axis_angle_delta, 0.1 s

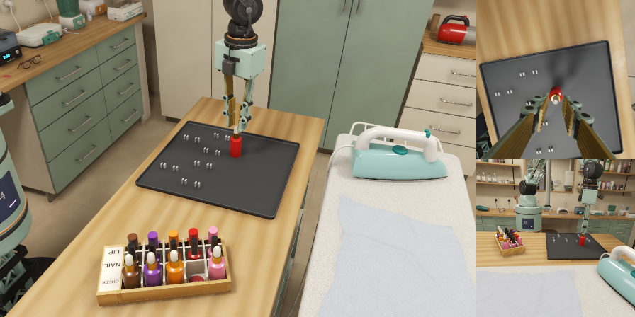R 662 423 129, 0 0 -100, 95 -32 0, 32. Camera 956 -569 729, -22 78 -58, 95 30 4

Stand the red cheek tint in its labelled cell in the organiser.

position: 0.0 0.0 -2.5; rotation: 0.67 -0.75 0.00 0.2
